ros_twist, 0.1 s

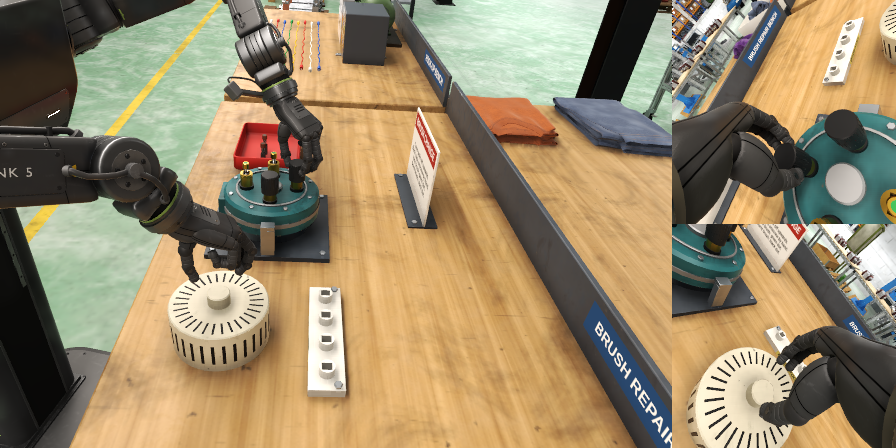R 506 -173 999, 0 0 -100, 82 58 0, 46, tips 12 10 104, 20 68 105, 6 69 105, -9 33 56, -18 32 50. L 541 122 1015, -2 1 -100, -91 41 3, 24, tips 13 -21 104, 20 -57 105, 5 -58 105, -8 -34 49, -18 -33 44. Base. Camera 732 -655 1435, -12 82 -56, 98 19 7

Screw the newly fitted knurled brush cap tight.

right_twist: {linear: {x: 0.000, y: 0.000, z: 0.000}, angular: {x: 0.00, y: 0.00, z: 0.00}}
right_gripper: {position: 0.046}
right_thumb: {thumb_x: 0.000, thumb_y: 0.000, thumb_z: 0.000}
right_index: {index_x: 0.000, index_y: 0.000, index_z: 0.000}
right_middle: {middle_x: 0.000, middle_y: 0.000, middle_z: 0.000}
right_ring: {ring_x: 0.000, ring_y: 0.000, ring_z: 0.000}
right_little: {little_x: 0.000, little_y: 0.000, little_z: 0.000}
left_twist: {linear: {x: 0.003, y: -0.004, z: 0.000}, angular: {x: 0.00, y: -0.01, z: -1.76}}
left_gripper: {position: 0.009}
left_thumb: {thumb_x: 0.000, thumb_y: -0.035, thumb_z: -0.015}
left_index: {index_x: -0.002, index_y: 0.022, index_z: -0.004}
left_middle: {middle_x: -0.001, middle_y: 0.025, middle_z: -0.012}
left_ring: {ring_x: 0.000, ring_y: 0.000, ring_z: 0.000}
left_little: {little_x: 0.000, little_y: 0.000, little_z: 0.000}
cmd_vel: {linear: {x: 0.000, y: 0.000}, angular: {z: 0.00}}
